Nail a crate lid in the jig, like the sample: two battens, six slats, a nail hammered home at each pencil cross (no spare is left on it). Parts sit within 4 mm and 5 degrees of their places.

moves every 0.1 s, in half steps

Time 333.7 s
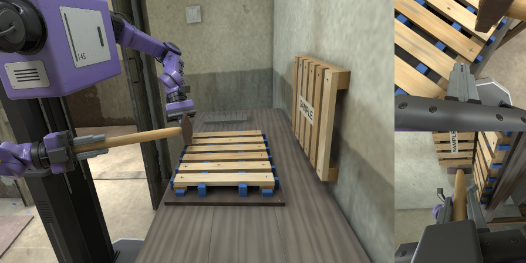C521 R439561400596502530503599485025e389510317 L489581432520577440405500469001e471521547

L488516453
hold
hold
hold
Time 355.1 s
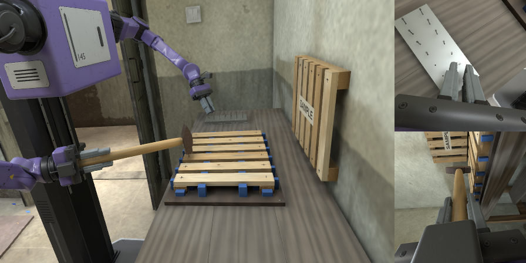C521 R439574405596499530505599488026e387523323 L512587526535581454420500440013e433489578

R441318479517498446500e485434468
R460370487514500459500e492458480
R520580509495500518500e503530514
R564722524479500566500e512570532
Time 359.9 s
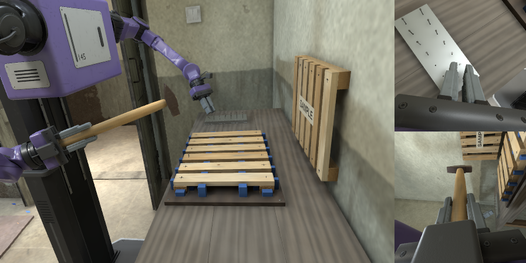C521 R431553403593479530524597494025e385515319 L512587526535581454420500440013e433489578

R497496501503500492500
R497496501504500491500
hold
R502496501503500492500
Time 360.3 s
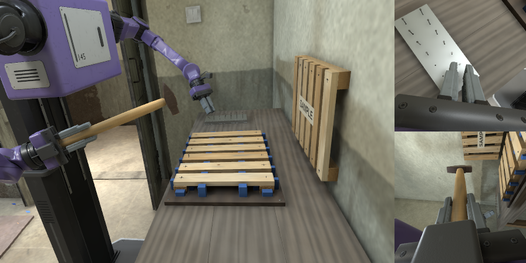C521 R431553403593477529525597495025e385515319 L512587526535581454420500440013e433489578

hold
hold
R544648518486500539500
R571750527476500571500e514578536
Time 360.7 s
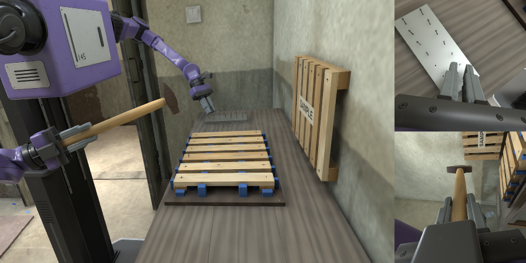C521 R432556403593480529523597494025e385517320 L512587526535581454420500440013e433489578

R537630513488500535500e505540518
R473408489511498469500e493468486
R441320479517498446500
R460370487514500459500
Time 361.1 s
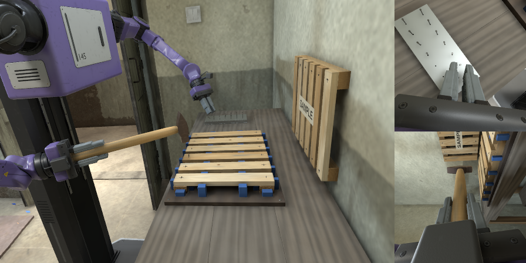C521 R434562404594487530516598491025e385518320 L512587526535581454420500440013e433489578

R519580511495500518500
R562724526479500566500
R534608511491500530500e504532512
R473396489512500465500e493470486
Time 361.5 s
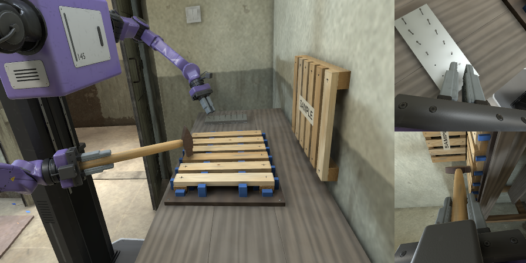C521 R439576406595499530505599488026e387524324 L512587526535581454420500440013e433489578

R440316478517498446500
R460370487512500465500
R520580509492500526500
R564724524477500569500e512568532
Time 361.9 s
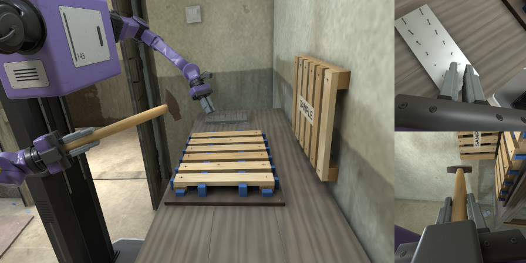C521 R433559404594482530521598493025e385518320 L512587526535581454420500440013e433489578

R534610511490500532500e503536517
R471398490512500465500e490472486
R440316478517500446500e488436468
R460370487512500465500
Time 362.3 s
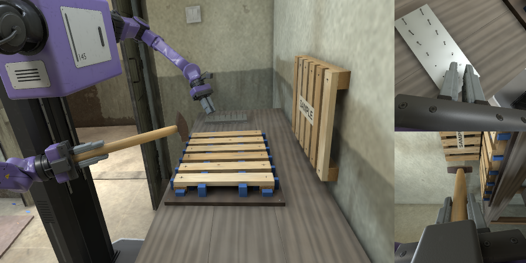C521 R434562404594485530518598492025e385519321 L512587526535581454420500440013e433489578

R520580509492500526500
R565722525480500569500
R534608511490500532500
R473396489511500466500e496472488
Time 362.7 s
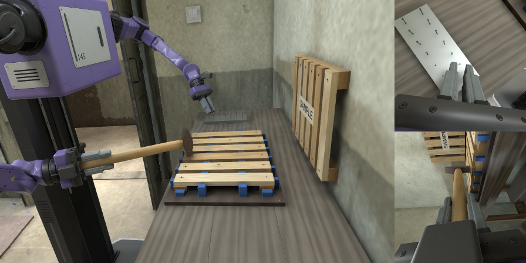C521 R439577406595500530504599488027e387524324 L512587526535581454420500440013e433489578

R440316478517500446500e487436469
R460370487512500465500
R520576509493500524500
R564720524478500567500
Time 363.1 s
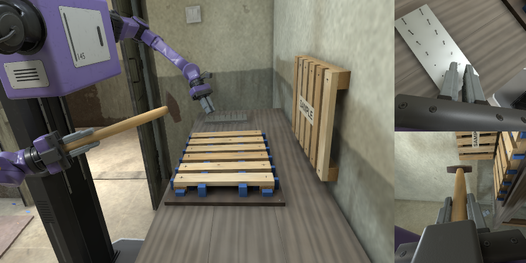C521 R433559404594483530520598493025e385517320 L512587526535581454420500440013e433489578

R535606512490500532500e503536517
R472398491511500466500e491474489
R441318479516498448500
R460370487510500463500
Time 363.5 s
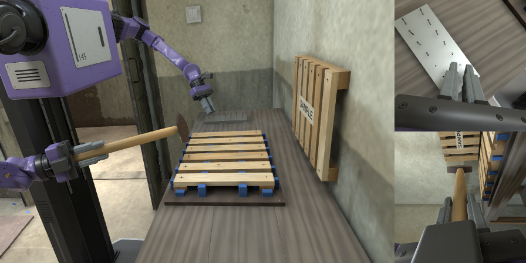C521 R434562404594486530517598492025e385519321 L512587526535581454420500440013e433489578

R520580509493500524500
R564722524478500567500
R534608511492500529500e503536517
R472396488511498462500e493472488
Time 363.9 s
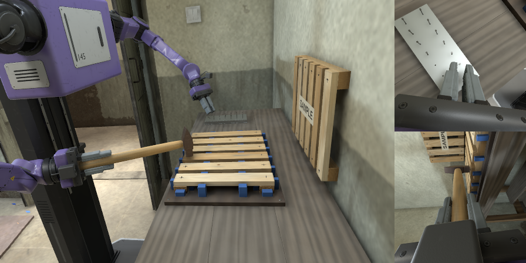C521 R439577406595501530503599487027e387524324 L512587526535581454420500440013e433489578

R440316478517498446500
R460370487512500465500
R520578509492500526500
R564720524480500569500e511568534
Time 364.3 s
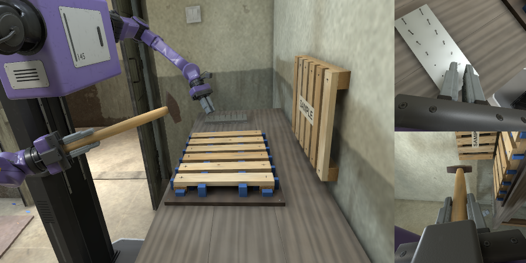C521 R433560404594484530520598492025e385518320 L512587526535581454420500440013e433489578

R534606511490500532500e503534517
R473396489512500465500e493472488
R440316478517500446500
R452344485
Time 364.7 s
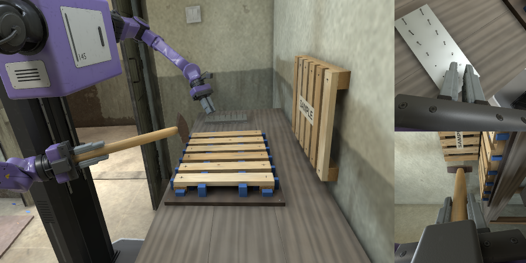C521 R434562404594486530517598492025e385519321 L512587526535581454420500440013e433489578

hold
hold
hold
hold
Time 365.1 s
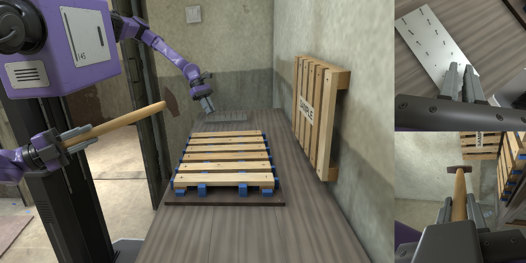C521 R431554403593479530524597494025e385516320 L512587526535581454420500440013e433489578

R497496501503500492500
hold
R500496500502500489500
hold
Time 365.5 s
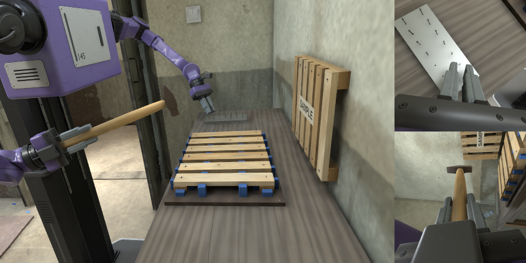C521 R431554403593477530525597495025e385516320 L512587526535581454420500440013e433489578

R500496500502500494500
R500496500
R523578509495500521500
R564722524482500565500e509570533
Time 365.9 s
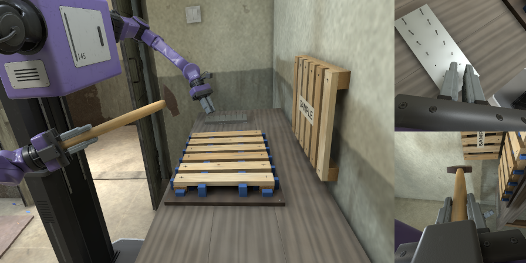C521 R432555403593479530524597494025e385517320 L512587526535581454420500440013e433489578

R557700522485500558500
R500498500503500495500
R452334482520498446500
R444320479518500449500
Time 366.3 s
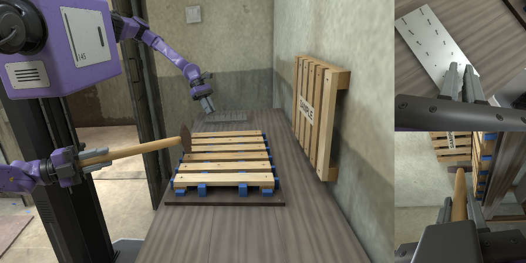C521 R436568405595492530511599491025e385520322 L512587526535581454420500440013e433489578

R489468498506500485500
R550680519484500552500e504554527
R554688520482500555500
R501494498502500494500
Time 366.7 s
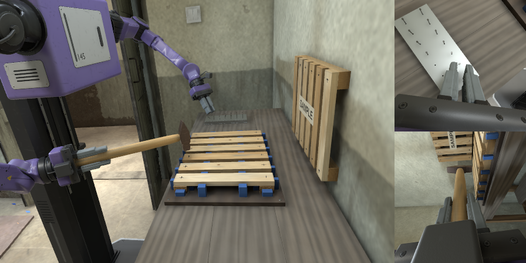C521 R438576405595501530503599489025e386523323 L512587526535581454420500440013e433489578

R452334482518500445500
R443320481516500448500
R488468497506500485500
R550680519484500552500e508556527
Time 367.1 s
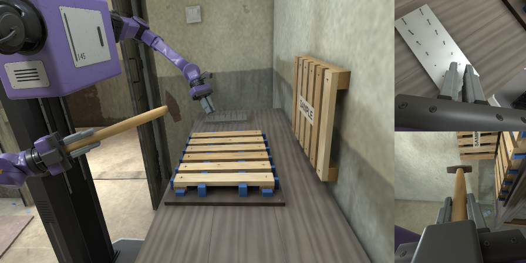C521 R432557403593479530523597495025e385518321 L512587526535581454420500440013e433489578

R554688520483500556500e506554526
R501494498502500494500e497498498
R452334482518500445500e488450475
R443320481516500448500e489436466
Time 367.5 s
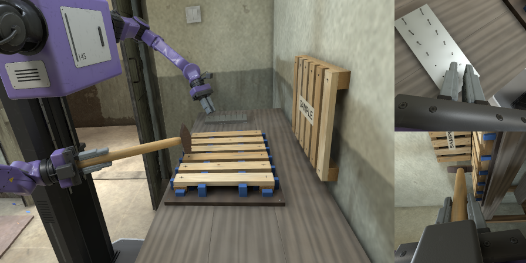C521 R436568404595493530510599491025e385520322 L512587526535581454420500440013e433489578

R488468499506500485500
R551682521484500552500
R556688521483500556500
R501494498502500494500
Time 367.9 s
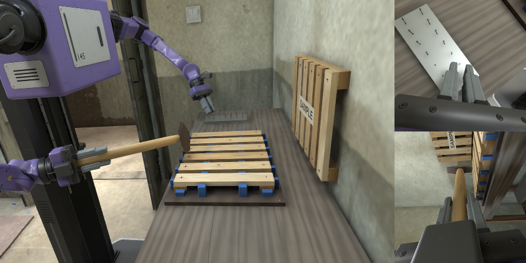C521 R438576405595501530503599489025e386523323 L512587526535581454420500440013e433489578

R452334482518498445500e491450474
R441320479515500450500
R489468498506500485500
R551680521485500550500
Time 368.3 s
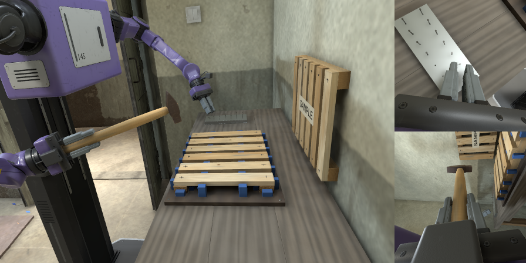C521 R432558403593480530523597495025e385518320 L512587526535581454420500440013e433489578

R556688521483500554500
R501494498502500494500e497498498
R452334482517500446500
R443320481515500450500
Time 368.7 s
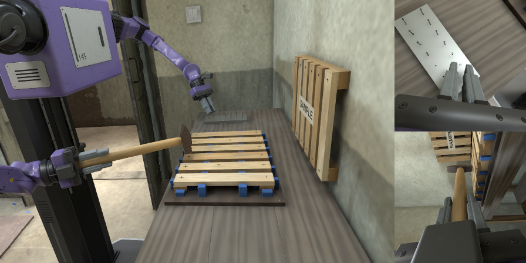C521 R436568404595493530510599491025e385520322 L512587526535581454420500440013e433489578

R488468499504500483500
R551678521485500550500e507558529
R554686520484500555500
R501492498502500494500
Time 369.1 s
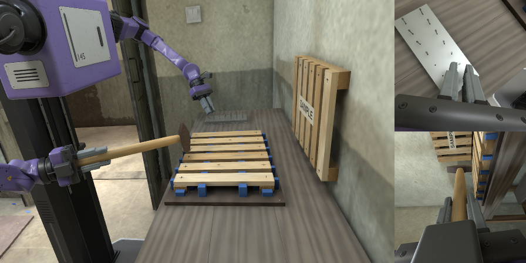C521 R438576405595501530503599489026e385523323 L512587526535581454420500440013e433489578

R449334482518498445500
R441318479516500448500
R488466497507500483500
R553678519485500550500e505556528
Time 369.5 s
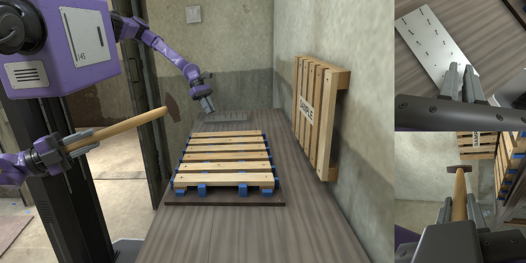C521 R432557403593479530523597495025e385518321 L512587526535581454420500440013e433489578

R557684519483500554500
R501492498502500494500
R449332482518500445500
R440318481517500446500
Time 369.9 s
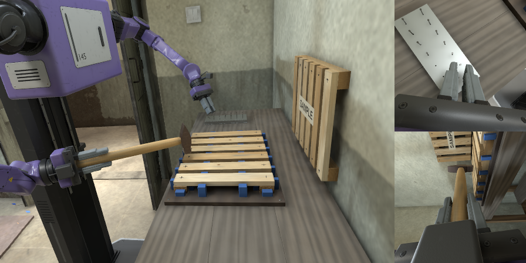C521 R435568404595493530511599491025e385520322 L512587526535581454420500440013e433489578

R463386490
hold
hold
hold
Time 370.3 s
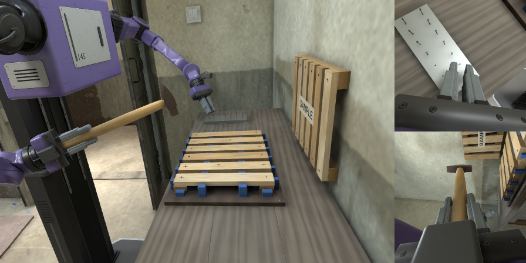C521 R431554403592476529526596496025e385517320 L512587526535581454420500440013e433489578

hold
hold
R497498501499500494500
R507522505496498502500
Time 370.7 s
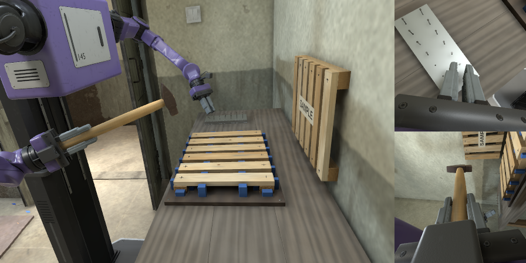C521 R431554403592476529527596496025e385517320 L512587526535581454420500440013e433489578

R545648519483498542500e503544521
R573744528476500571500e508572534
R535612512489500531500e500534517
R471398490510500463500e496472485
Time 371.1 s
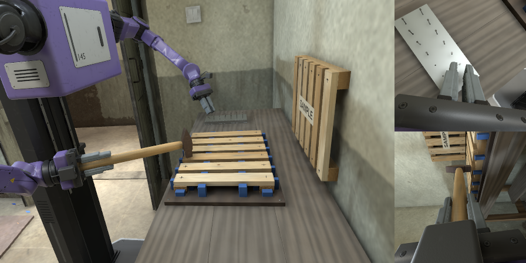C521 R438577406595499531505599488026e385525324 L512587526535581454420500440013e433489578

R437316479518500445500e490436464
R459368486514500459500
R522578510495500518500
R568722525479500566500
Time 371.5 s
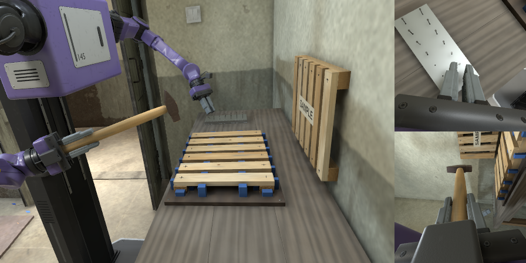C521 R432560404593482531521597493025e384518321 L512587526535581454420500440013e433489578

R535608512491500530500e503532514
R471396490512500465500e493470486
R437316479518500445500
R451342483
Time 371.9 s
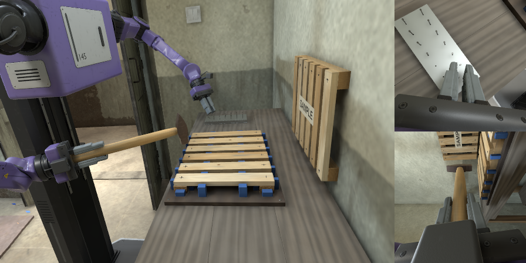C521 R434563404594487531516598492025e385518321 L512587526535581454420500440013e433489578

hold
R494474498
hold
hold
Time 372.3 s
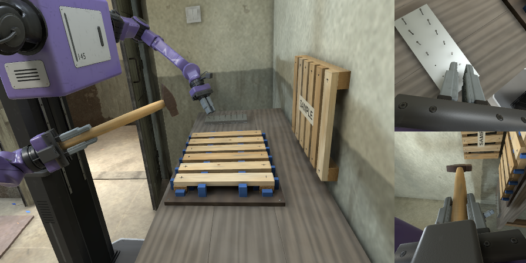C521 R431554403592476530526596495025e384516320 L512587526535581454420500440013e433489578

hold
hold
hold
R500498500502500494500 L506518492507500505500
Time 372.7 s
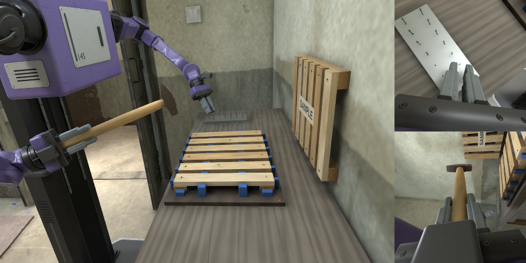C521 R431554403592476530527596495025e384516320 L512587526535581454420500440013e433489578

L507536486510500507500
L508540484510500507500
R500496500 L504532491
L501518496
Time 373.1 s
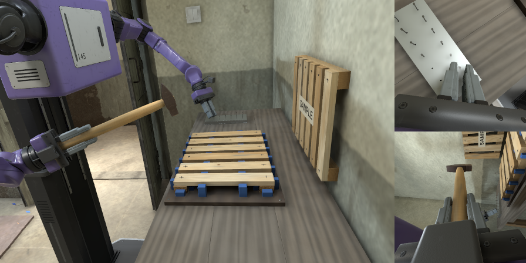C521 R431554403592476530527596495025e384517320 L513592524533584457420500440013e438492577

L498508499502500501500
hold
hold
L500500500
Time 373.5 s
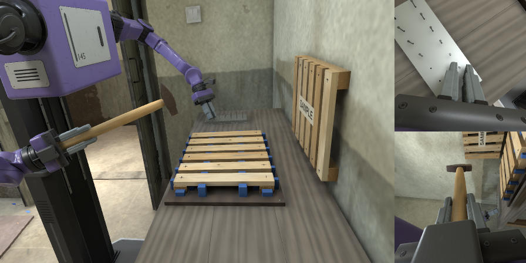C521 R430554403592476530527596495025e384516320 L513593524532585458420500440013e438492577

L500500500500500500495
hold
L500500500500500500497
hold
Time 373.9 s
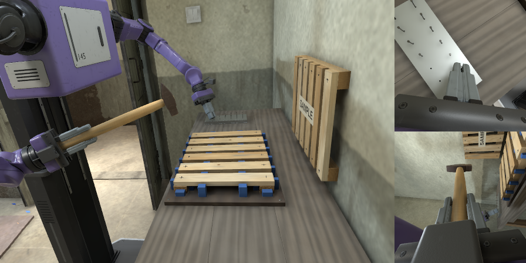C521 R430554403592476530527596495025e384516320 L513593524532585458420500440002e438492577

hold
hold
L500500500500500500511
hold
hold
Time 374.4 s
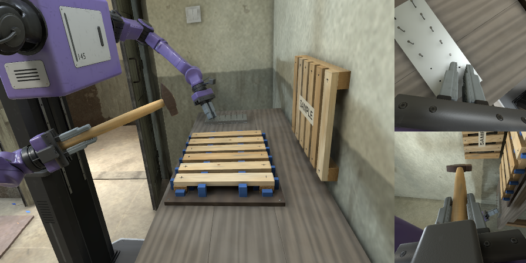C521 R431554403592476530527596495025e384516320 L513593524532585458420500440013e438492577

hold
L499500502
hold
L498500503
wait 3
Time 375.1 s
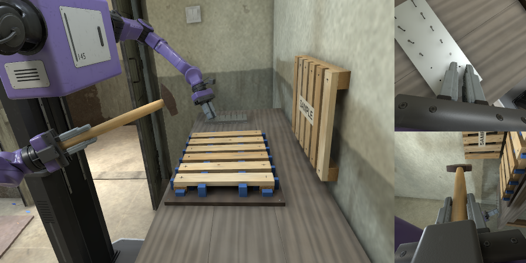C521 R431554403592476530527596495025e384516320 L513593524532585458420500440013e438492577

L500500500500500500495
hold
L500500500500500500497
hold
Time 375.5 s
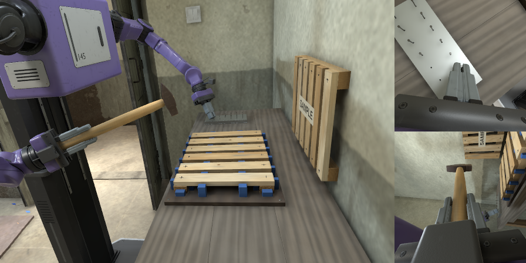C521 R430554403592476530527596495025e384516320 L513593524532585458420500440002e438492577

hold
hold
R521502512497496505500 L500492500488500492497
R539506524493492514500 L502486501480500486500
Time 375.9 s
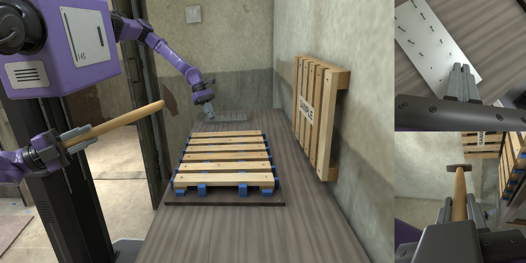C521 R432554404592478531525597494025e384516320 L513592524533583456420500440002e438492577

R555508533489488524500 L502478504480500486500
R557512537490488525500 L502476504488500489504
R551526532491490520500 L505482496490500490500
R542538527494492515500 L507490490488500489500
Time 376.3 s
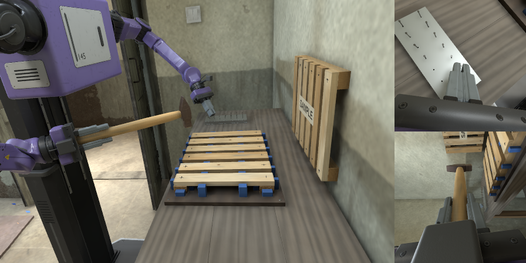C521 R440558409592496538509599489025e387514318 L513589524538577449420500440002e435490577

R526534518 L507500490
R515520510499498502500 L506506495
L501522498
L500532500
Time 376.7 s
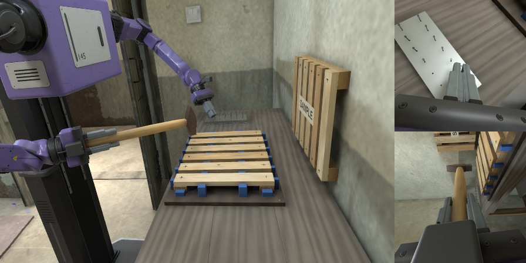C521 R443562411592500539505599487025e388516319 L515591523541574446420500440003e436491577

R500498500 L498530499
L497518501500500500504
L500474500
L499432494499500502504
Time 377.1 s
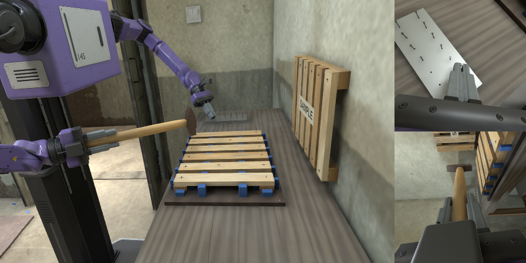C521 R443562411592500539505599487025e388516319 L514591523541573446420500440001e437492577

L490414464502502501500
L475424427502506501500
L464452393502510501500
L460476374502512501500
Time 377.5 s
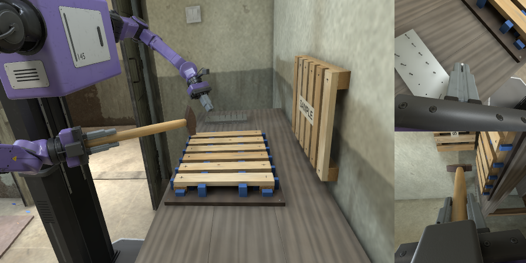C521 R443562411592500539505599487025e388516319 L511580512539574445418500442001e432488578

L460492366502512501500
L457496364502512501500
L457496364502512501500
L455496363502512501500e554546481
